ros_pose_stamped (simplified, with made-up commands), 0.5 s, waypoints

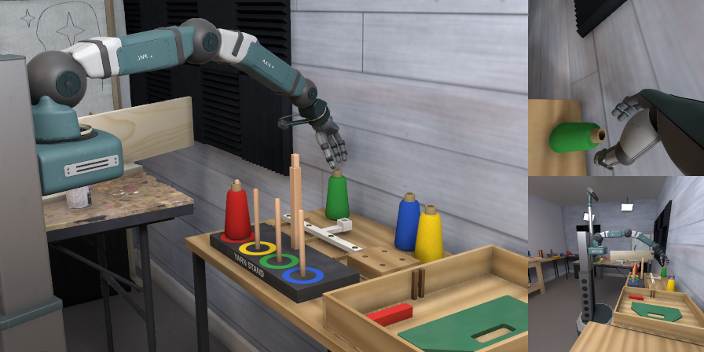R 845 -43 163, 12 -32 -94, 93 37 -1, 66, tips 15 6 125, 24 87 125, 6 87 125. Base. Camera -571 -1180 612, 68 68 -26, 70 -71 -3
pose: {position: {x: 0.8453, y: -0.0427, z: 0.1634}, orientation: {x: 0.553, y: 0.815, z: -0.100, w: 0.141}}
gripper: {position: 0.0662}
thumb: {thumb_x: 0.0148, thumb_y: 0.0060, thumb_z: 0.1246}
index: {index_x: 0.0238, index_y: 0.0870, index_z: 0.1255}
middle: {middle_x: 0.0065, middle_y: 0.0874, middle_z: 0.1252}
base: {forward: 0.0000, left: 0.0000, turn_left: 0.000}

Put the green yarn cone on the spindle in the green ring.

pose: {position: {x: 0.8426, y: -0.0443, z: 0.1381}, orientation: {x: 0.553, y: 0.815, z: -0.099, w: 0.143}}
gripper: {position: 0.0571}
thumb: {thumb_x: 0.0148, thumb_y: 0.0100, thumb_z: 0.1246}
index: {index_x: 0.0238, index_y: 0.0820, index_z: 0.1255}
middle: {middle_x: 0.0065, middle_y: 0.0824, middle_z: 0.1252}
